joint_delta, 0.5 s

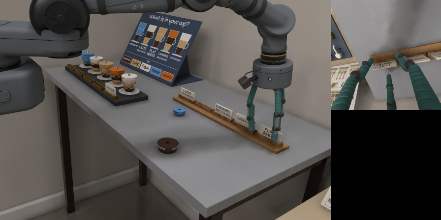R joints 31 -14 72 45 -19 66 -65, 713 -244 51, 11 -5 -99, -51 86 -10, 76. Torso joints 833. Base. Camera -19 -727 444, 55 74 -39, 81 -58 5

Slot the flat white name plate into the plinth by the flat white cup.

R497503516492503490503464 B500500500
